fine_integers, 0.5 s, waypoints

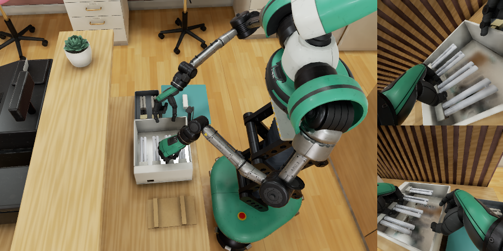R 469 -66 100, -3 68 -73, 100 5 0, 32, tips 16 14 124, 15 79 126, 6 43 75, -10 40 66, -22 39 60. L 455 106 78, 1 12 -99, -100 -6 -2, 11, tips 16 -28 124, 16 -64 125, 6 -45 62, -10 -43 56, -22 -42 51. Base. Camera 427 716 1134, -4 -58 -81, -100 4 2
46920,-6631,10038,-17304,-18228,-6844,3207,1574,1414,12442,1496,7936,12570,569,4307,7463,-997,4026,6597,-2165,3901,5983,45470,10591,7817,-22214,20837,1171,1139,1573,-2820,12416,1580,-6384,12520,624,-4533,6247,-1000,-4316,5584,-2173,-4152,5126,0,0,0

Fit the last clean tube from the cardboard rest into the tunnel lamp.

46823,-7232,9192,-17336,-18315,-6712,3280,-67,1414,12142,1306,8015,12568,665,4295,7387,-1020,4000,6547,-2136,3884,5935,44967,12816,7817,-22194,20881,1268,0,1692,-4297,12016,1752,-5058,12105,623,-4456,6302,-1013,-4346,5560,-2102,-4069,5208,-9,-8,-1
